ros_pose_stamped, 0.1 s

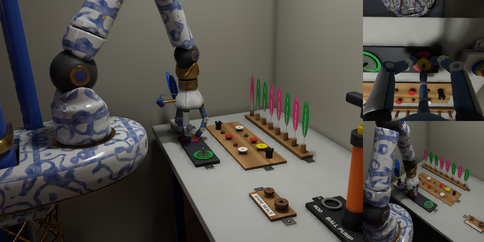R 392 86 33, -1 0 -100, 60 80 -1, 32, tips 0 -24 147, 22 12 147, -21 12 147. Base. Camera -19 -911 475, 34 88 -35, 92 -38 -6
pose: {position: {x: 0.3918, y: 0.0856, z: 0.0335}, orientation: {x: -0.315, y: -0.949, z: 0.003, w: 0.002}}
gripper: {position: 0.0324}
thumb: {thumb_x: 0.0000, thumb_y: -0.0237, thumb_z: 0.1473}
index: {index_x: 0.0216, index_y: 0.0124, index_z: 0.1473}
middle: {middle_x: -0.0209, middle_y: 0.0118, middle_z: 0.1468}
base: {forward: 0.0000, left: 0.0000, turn_left: 0.000}

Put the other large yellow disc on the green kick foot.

gripper: {position: 0.0382}
thumb: {thumb_x: 0.0000, thumb_y: -0.0268, thumb_z: 0.1473}
index: {index_x: 0.0239, index_y: 0.0141, index_z: 0.1472}
middle: {middle_x: -0.0232, middle_y: 0.0134, middle_z: 0.1468}
base: {forward: -0.0001, left: 0.0000, turn_left: 0.000}
